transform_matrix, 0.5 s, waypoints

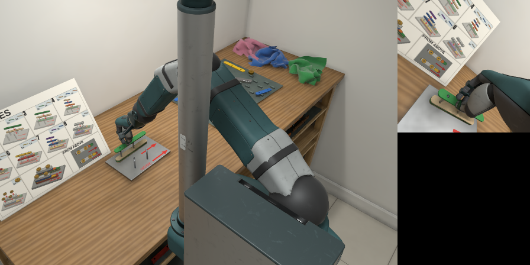R 140 677 77, 2 5 -100, 12 99 6, 1, tips 15 38 123, 23 54 125, 6 54 123. Base. Camera -413 -145 924, 58 50 -64, 67 -74 3
matrix: -0.992 0.123 0.019 0.140 0.123 0.991 0.053 0.677 -0.012 0.055 -0.998 0.077; gripper: 0.001; thumb: 0.015 0.038 0.123; index: 0.023 0.054 0.125; middle: 0.006 0.054 0.123
base: 0.000 0.000 0.000

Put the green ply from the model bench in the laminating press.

matrix: -0.993 0.120 0.017 0.140 0.121 0.991 0.054 0.677 -0.010 0.055 -0.998 0.075; gripper: 0.000; thumb: 0.016 0.044 0.121; index: 0.023 0.050 0.123
